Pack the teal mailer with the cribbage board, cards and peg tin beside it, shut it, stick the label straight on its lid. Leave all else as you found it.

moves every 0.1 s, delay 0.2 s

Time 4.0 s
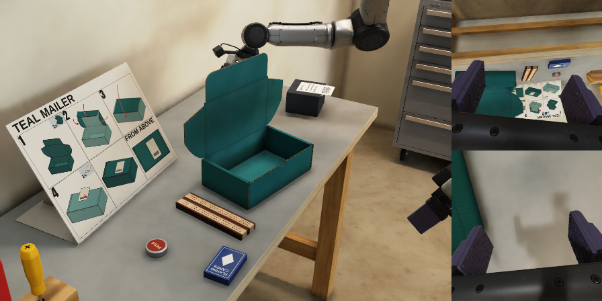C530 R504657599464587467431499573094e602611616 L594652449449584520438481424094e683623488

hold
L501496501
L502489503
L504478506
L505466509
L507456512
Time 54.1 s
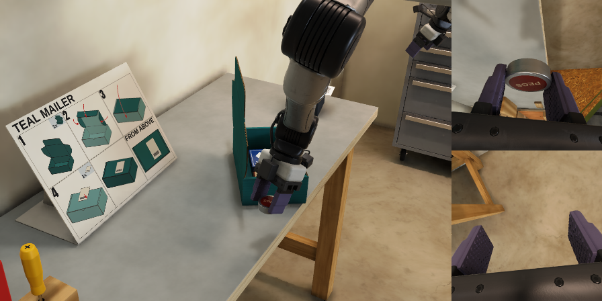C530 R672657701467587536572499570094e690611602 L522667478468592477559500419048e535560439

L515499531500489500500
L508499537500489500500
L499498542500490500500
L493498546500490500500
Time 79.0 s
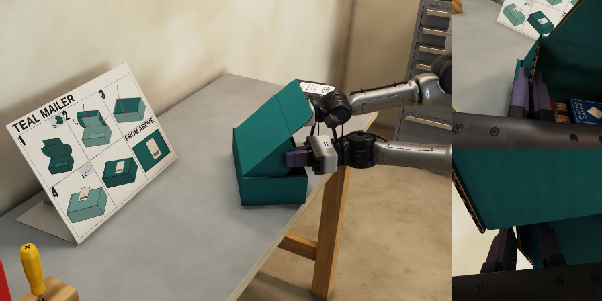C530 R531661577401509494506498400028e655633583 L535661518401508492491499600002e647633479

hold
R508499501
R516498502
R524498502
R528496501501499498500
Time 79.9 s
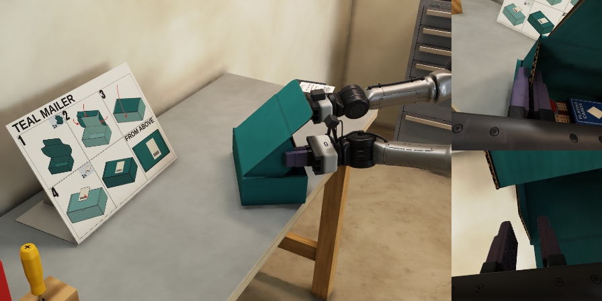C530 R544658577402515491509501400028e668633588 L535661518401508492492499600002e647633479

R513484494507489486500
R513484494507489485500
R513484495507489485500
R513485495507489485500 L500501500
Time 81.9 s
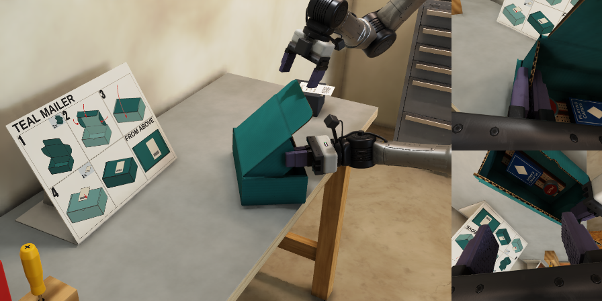C530 R544626557469595495571520433080e607617618 L535661518401508492492499600002e647633479

R497510500
R499507500 L500501500500500500526
hold
R500501500
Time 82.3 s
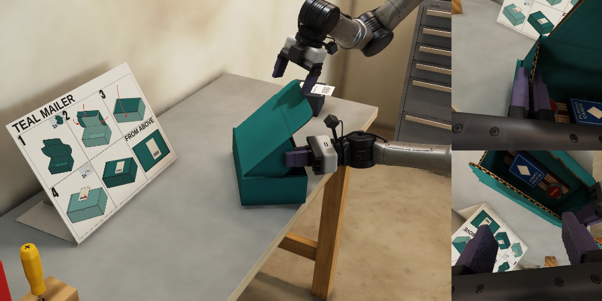C530 R541630556470595498572521434080e603615616 L535661518401508492492499600002e647633479

hold
hold
hold
hold
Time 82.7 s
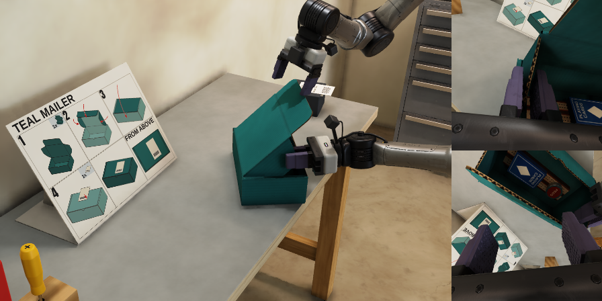C530 R541630556470595498572521434080e604616616 L536661518401508492492499600013e646633479

hold
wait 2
L507499501
L515498501
L523498501500501499500
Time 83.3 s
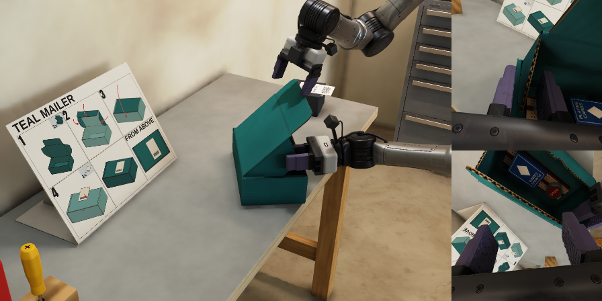C530 R541630556470595498572521434080e604616616 L536661518401508492492499600028e646633479

L526495497499502499500
L518489486498506498500
L506483473497510497500
L495478463496513496500
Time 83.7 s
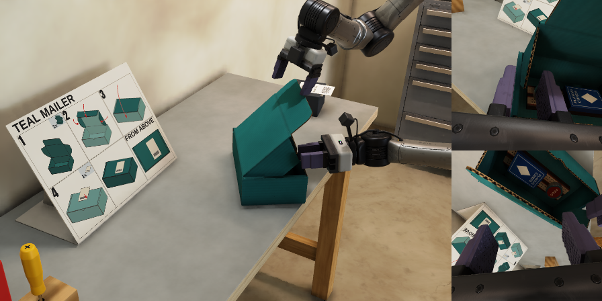C530 R541630556470595498572521434080e604616616 L545659517401510494494500600028e654631476

L491475460496515495500
L488476464495515495500
L485480472493514494540
L481485481491513493540
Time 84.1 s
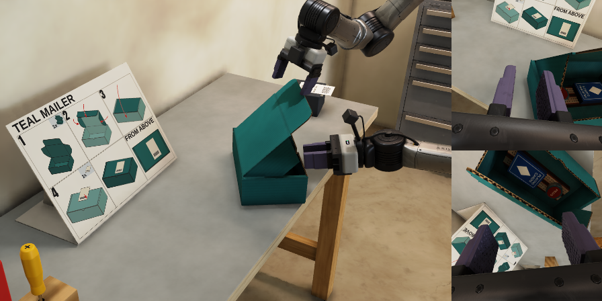C530 R541630556470595498572521434079e604616616 L544650502402517513514505599028e658626459

L478490488489511493540
L476495496488509492540
L474498502486508491540
L473500505485508491540
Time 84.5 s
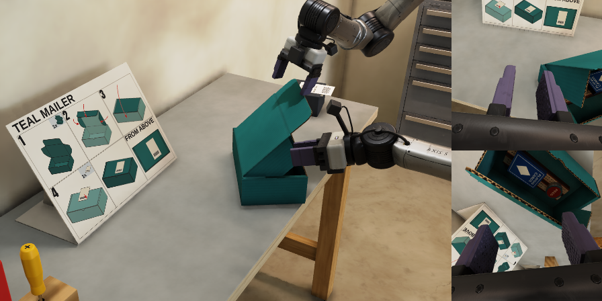C530 R541630556470595498572521434080e604616616 L535644495408529527532516593033e640615430

L472500506485508491540
L473500506485507491538
L473500505485507491500
L473500505485508491500
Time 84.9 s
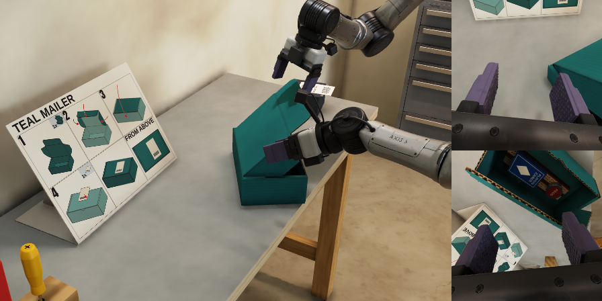C530 R541630556470595498572521434080e604616616 L523644497416547529546531583069e614606421

L473499506485508491500
L473499507485508491500
L474500508485508491500
L475502512485508491500
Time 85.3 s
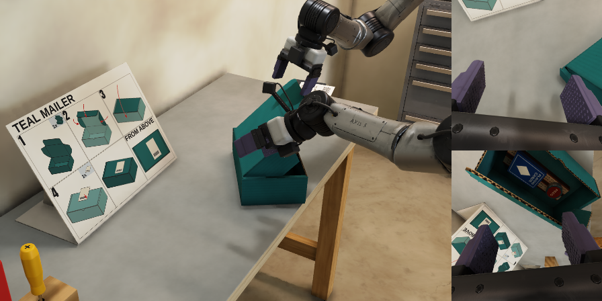C530 R541630556470595498572521434080e604616616 L512644499426563525559542569094e595598422

L477504517486508491500
L480507525486509491500
L482509530487509491500
L484512537487510490500e466500543
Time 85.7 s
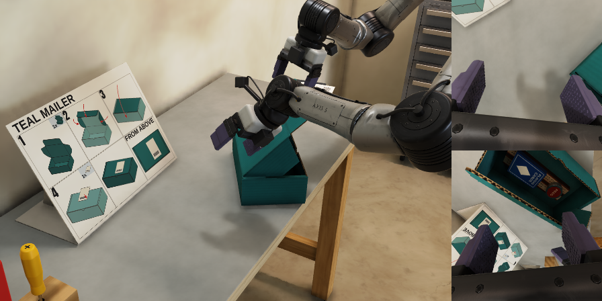C530 R541630556470595498572521434080e604616616 L502645504437575519571546554094e579595430

L486514542487510490500e467499549
L486514545488510490500
L487515545488510490500
L488515545488510490500
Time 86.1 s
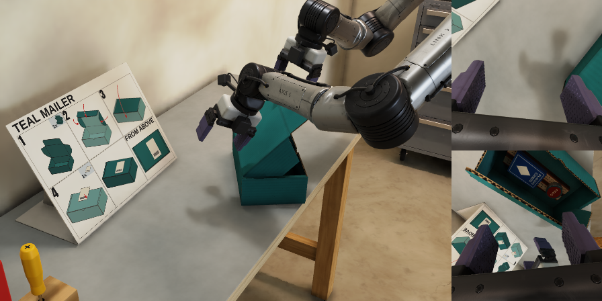C530 R541630556470595498572521434080e604616616 L495651521452587510585543531094e565595448

L489517544488510491500
L492525534491507493500
L498533523494505495500
R500501500 L504537511
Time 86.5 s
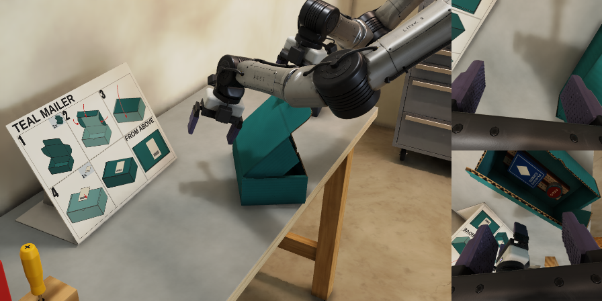C530 R541630556470595498572521434080e604615616 L490657538465594502593535513094e555594475

L508535503499501500500
L510523499
L509508500
hold
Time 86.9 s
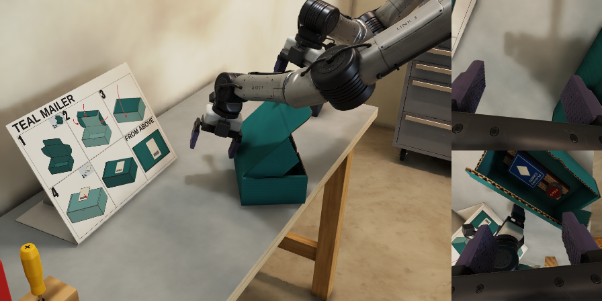C530 R541630556470595498572521434080e604615616 L491671545469595498595531506094e557597490

L504501500
hold
hold
R502503500500500501500
R505506501500500503500
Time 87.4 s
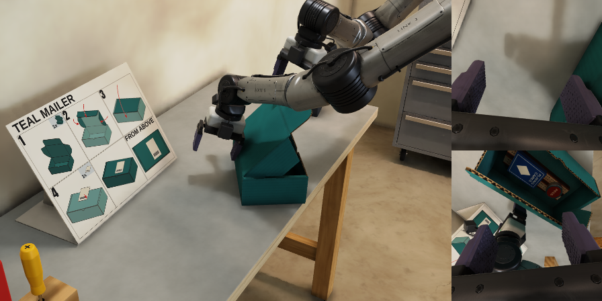C530 R541630556470595497572521434080e604615616 L492673545469595498595532506093e558599490

R509511501500500507500
R512515501500501512500
R512516501499501515500
R510515501499500517500
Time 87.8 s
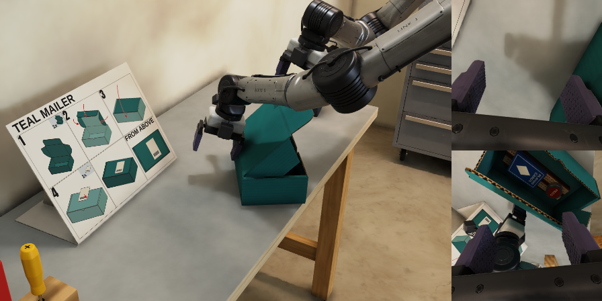C530 R542631556467594497572523434080e607617618 L492673545469595498595531506093e558599489

R507516500501499518500
R504518500502497518500
R501520498504495517500
R498521498507493516500
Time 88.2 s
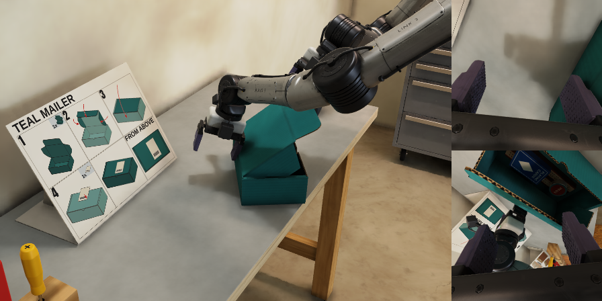C530 R548638556446584495565538434080e617621623 L492673545469595498595531506092e558599489

R494520497509491515500
R491519496510490513500
R489516495512490509500
R488512494513490506500
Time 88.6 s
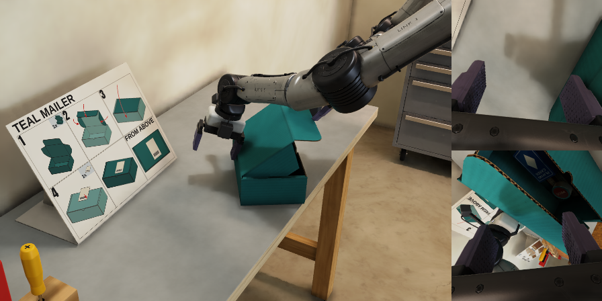C530 R549645555430572494562556446080e622623628 L492672545469595498595531506093e558599489

R487508493513489504500
R487506493513488502500
R488505492513488501500
R489504492513488500500
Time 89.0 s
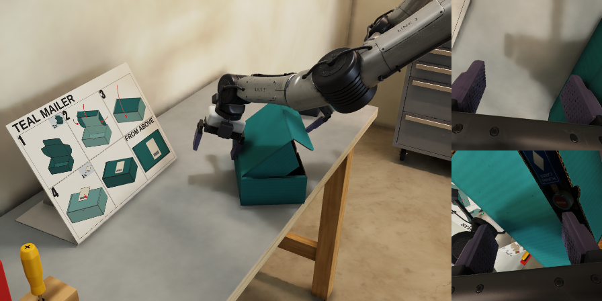C530 R545651553425566495563568464080e618621627 L492672545469595498595531506093e558599489

R491503492513489499500
R492502493511490498500e480489496
R494502495508492498500
R496502496505495499500
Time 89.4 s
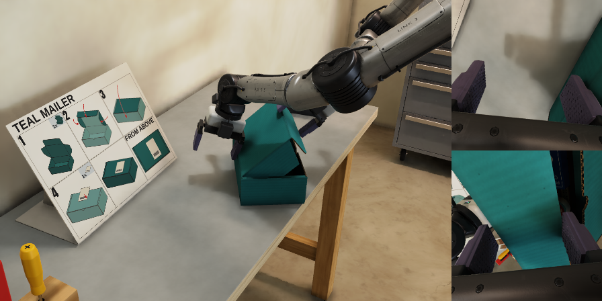C530 R541653550426567495568573489080e610617625 L492672545469595498595531506093e558599489

R497506498503498499500
R498509499501499498500
R499507499
R500503499
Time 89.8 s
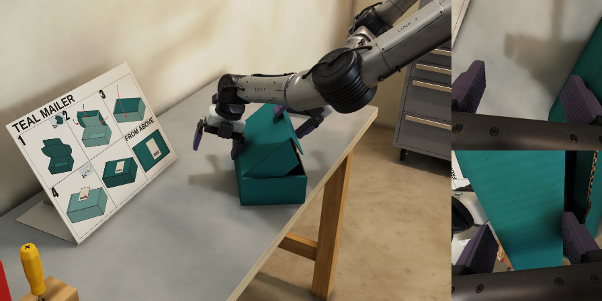C530 R538654548429570495570571504080e606615624 L492672545469595498595531506093e558599489

hold
R500501499500500501461
hold
R500501500499500500500
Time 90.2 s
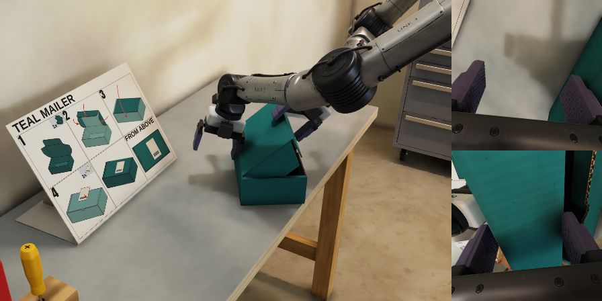C530 R538656548430571495571570505080e606615624 L492672545469595498595531506093e558599489

hold
hold
hold
hold
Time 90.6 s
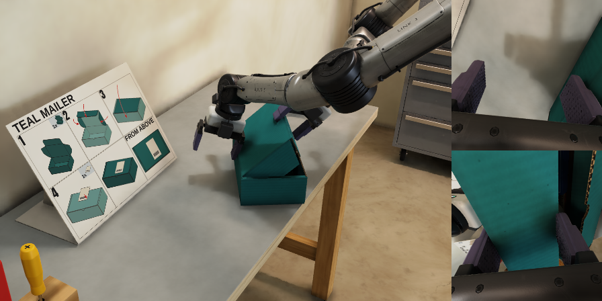C530 R538656548430571495571570504062e606615624 L492672545469595498595531506093e558599489

hold
R501501500
R501502500
R502505500500500499500
R503509500500500498500
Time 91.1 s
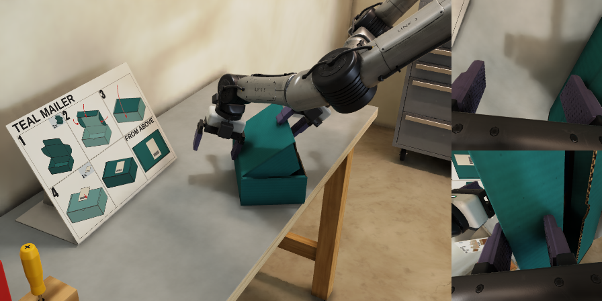C530 R538656548430571495571570504041e606615624 L492672545469595498595531506093e558599489

R503512500500500497500
R503514500500500497500
R503513500501500497500
R502510500500500497497
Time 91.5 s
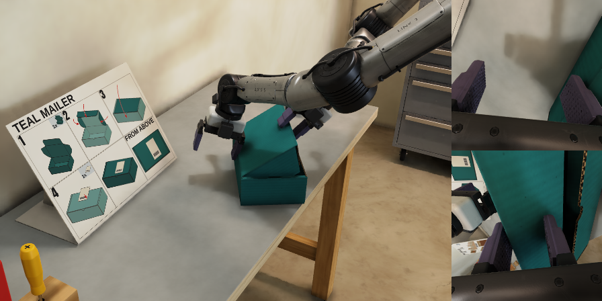C530 R539658548432573495573569504041e606615623 L493672545469595498595531506093e558599489

R501507500500500498508
hold
R499503500
hold
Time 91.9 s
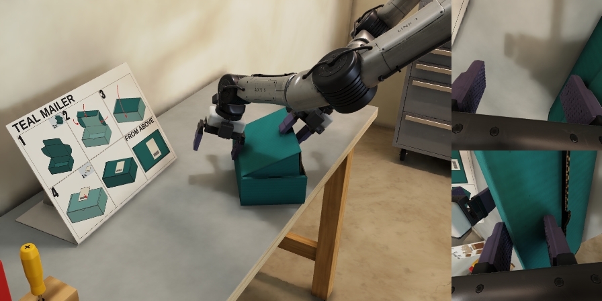C530 R540662548434575496575566505042e607616622 L493673545469595498595531506093e558599489

hold
hold
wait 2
R500500500 L500500500500500500500
hold
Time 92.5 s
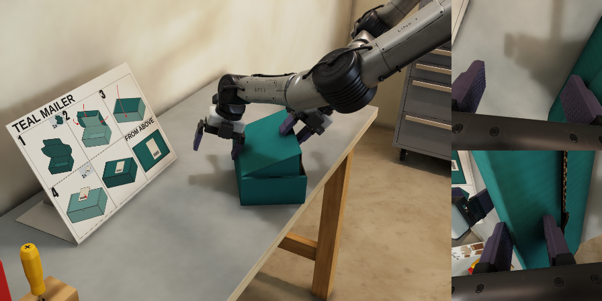C530 R540663548435576496575565505040e607616622 L493673545469595498595531506093e558599489

hold
hold
hold
R502502500500500498504
R505504500500500496511
